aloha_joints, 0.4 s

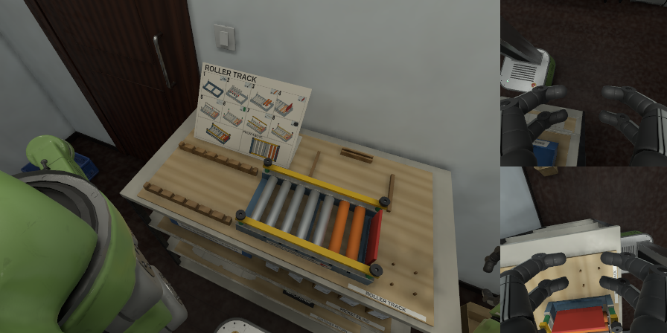R joints 32 -12 79 47 117 151 -86, 445 -421 1030, 0 0 -100, -99 14 0, 42, tips 19 -29 131, 18 29 131, -18 29 130, -18 -29 130. L joints 67 1 68 27 100 142 -30, 151 617 962, -46 -9 -88, -15 99 -2, 42, tips 19 30 131, 18 -28 131, -18 -29 130, -18 29 130. Torso joints 801. Base. Head 24 52. Camera 101 32 1640, 56 25 -79, 41 -91 0
[1.175, 0.012, 1.190, 0.463, 1.744, 2.483, -0.528, 0.33, 0.019, 0.030, 0.131, 0.018, -0.028, 0.131, -0.018, -0.029, 0.130, -0.018, 0.029, 0.130, 0.553, -0.216, 1.382, 0.828, 2.049, 2.634, -1.504, 0.33, 0.019, -0.029, 0.131, 0.018, 0.029, 0.131, -0.018, 0.029, 0.130, -0.018, -0.029, 0.130, 0.801, 0.000, 0.000, 0.000, 0.420, 0.907]

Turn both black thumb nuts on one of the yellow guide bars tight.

[1.167, 0.011, 1.195, 0.459, 1.738, 2.505, -0.514, 0.33, 0.019, 0.028, 0.131, 0.018, -0.029, 0.131, -0.018, -0.029, 0.130, -0.018, 0.029, 0.130, 0.536, -0.214, 1.384, 0.822, 2.055, 2.626, -1.527, 0.33, 0.019, -0.028, 0.131, 0.018, 0.029, 0.131, -0.018, 0.028, 0.130, -0.018, -0.029, 0.130, 0.801, 0.000, 0.000, 0.000, 0.420, 0.907]
